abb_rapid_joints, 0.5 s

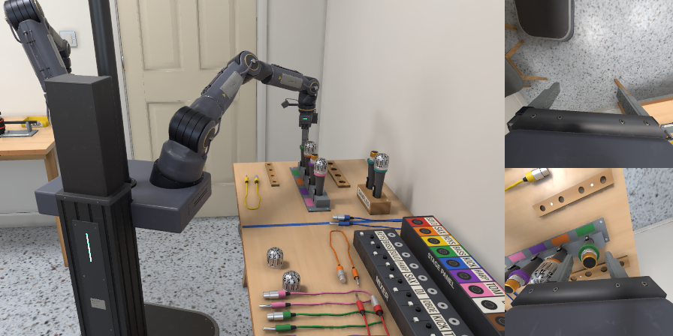R joints 5 64 -56 49 34 72 46, 591 -467 148, 0 0 -100, 100 6 0, 61. L joints 24 3 -5 105 -19 63 -22, 337 427 287, 0 0 -100, 0 100 0, 110. Torso joints 536. Base. Camera -1109 -692 734, 89 23 -38, 25 -97 0
T_ROB_R: MoveAbsJ [4.6,63.8,-56.5,48.6,33.7,71.9,45.8], vmax, fine, tool0;
T_ROB_R: g_MoveTo 60.7;
T_ROB_L: MoveAbsJ [24.2,3.0,-5.0,104.9,-19.2,63.4,-21.8], vmax, fine, tool0;
T_ROB_L: g_MoveTo 110.0;
Set_torso [535.6];
Set_base [0.0,0.0,0.0];

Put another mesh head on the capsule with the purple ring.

T_ROB_R: MoveAbsJ [-4.9,49.8,-61.8,67.6,29.2,69.7,36.6], vmax, fine, tool0;
T_ROB_R: g_MoveTo 61.0;
Set_base [0.2,0.1,0.0];
